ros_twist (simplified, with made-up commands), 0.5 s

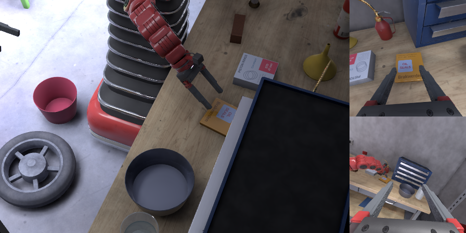R 644 -67 362, -2 100 -9, 95 5 32, 80. L 422 460 83, 12 73 -67, 99 -17 0, 61. Camera 1332 678 1383, -51 -20 -84, -37 93 1

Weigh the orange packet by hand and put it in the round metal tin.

right_twist: {linear: {x: 0.000, y: 0.000, z: 0.000}, angular: {x: 0.00, y: 0.00, z: 0.00}}
right_gripper: {position: 0.080}
left_twist: {linear: {x: 0.028, y: 0.150, z: -0.052}, angular: {x: -0.03, y: 0.00, z: 0.00}}
left_gripper: {position: 0.061}
